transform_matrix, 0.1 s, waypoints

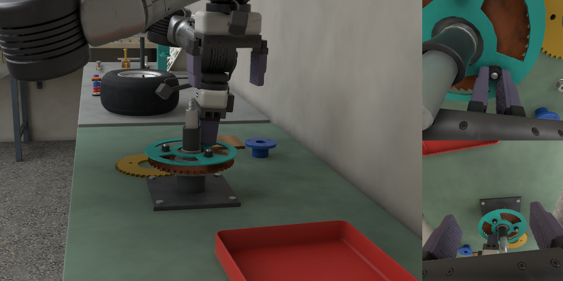R 505 -334 272, 0 0 -100, -97 -23 0, 94. L 490 -91 108, -7 -1 -100, -12 99 0, 14. Base. Camera 419 -1238 418, 7 96 -27, 100 -6 3
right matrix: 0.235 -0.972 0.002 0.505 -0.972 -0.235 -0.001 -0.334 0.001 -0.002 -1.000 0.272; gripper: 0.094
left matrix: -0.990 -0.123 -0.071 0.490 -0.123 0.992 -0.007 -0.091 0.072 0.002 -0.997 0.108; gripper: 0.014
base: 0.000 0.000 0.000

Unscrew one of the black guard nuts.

right matrix: 0.234 -0.972 0.002 0.506 -0.972 -0.234 -0.001 -0.335 0.001 -0.002 -1.000 0.272
left matrix: -0.989 -0.131 -0.070 0.490 -0.131 0.991 -0.010 -0.091 0.071 -0.001 -0.997 0.108; gripper: 0.007
